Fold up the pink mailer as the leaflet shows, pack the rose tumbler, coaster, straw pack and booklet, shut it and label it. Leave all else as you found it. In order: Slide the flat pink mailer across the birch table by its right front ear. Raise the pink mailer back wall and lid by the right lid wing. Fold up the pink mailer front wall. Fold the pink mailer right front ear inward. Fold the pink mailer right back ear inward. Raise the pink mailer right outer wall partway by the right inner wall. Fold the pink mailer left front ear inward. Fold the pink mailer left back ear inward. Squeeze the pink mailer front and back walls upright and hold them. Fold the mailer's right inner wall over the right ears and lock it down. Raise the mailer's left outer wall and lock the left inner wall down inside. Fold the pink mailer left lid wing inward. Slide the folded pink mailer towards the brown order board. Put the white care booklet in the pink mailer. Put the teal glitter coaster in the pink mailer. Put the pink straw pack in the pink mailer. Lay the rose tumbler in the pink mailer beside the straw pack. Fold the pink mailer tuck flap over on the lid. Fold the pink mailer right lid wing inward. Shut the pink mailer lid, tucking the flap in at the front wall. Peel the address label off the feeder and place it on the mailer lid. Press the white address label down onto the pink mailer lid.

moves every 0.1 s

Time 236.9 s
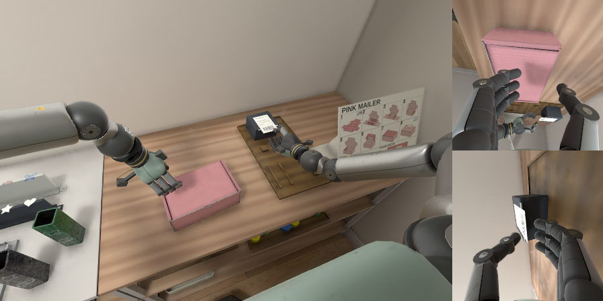C549 R557657404470534589511594468023t500479645i523520647m500520647r477520647e617576305 L458639335531594514458500591064t500561645i523481647m500479647r477480647e386544274 E480548

Li500505500m500506500r500506500
Li500505500m500506500r500506500
R497499499 L499500499i500505500m500506500r500506500
R496499499 L498500499i500505500m500506500r500506500
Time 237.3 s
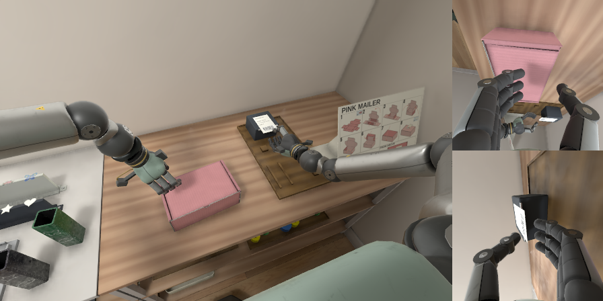C549 R556658404470534589511594468023t500479645i523520647m500520647r477520647e616576305 L458639335531594514458500591057t500561645i523487647m500486647r477487647e386544274 E480548

R496498498 Li500505500m500506500r500506500
R498498498 L498499498i500505500m500506500r500506500
Li500505500m500506500r500506500
Li500506500m500506500
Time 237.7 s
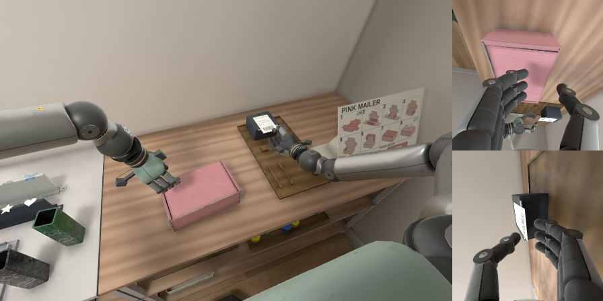C549 R556657404470534589511594468023t500479645i523520647m500520647r477520647e616576305 L457639335531594514458500591050t500561645i523493647m500493647r477494647e385544274 E480548

Lt500484500i500503498m500504498r500504498
Lt500472499i500507496m500508496r500508496
Lt500493500i500501500m500501500r500501500
Lt500499499
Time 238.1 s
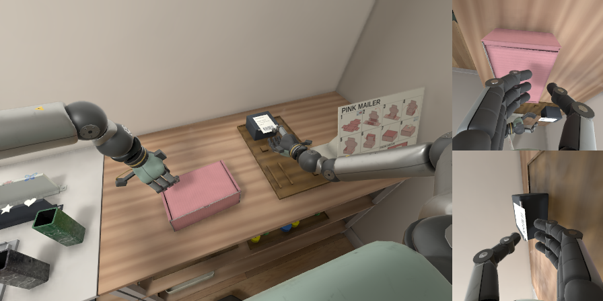C549 R556657404470534589511594468023t500479645i523520647m500520647r477520647e616576305 L457639335531594514458500591029t500545645i523497645m500498646r477498645e385544274 E480548

Lt500501500
Lt500495500
Lt500495500
Lt500495500
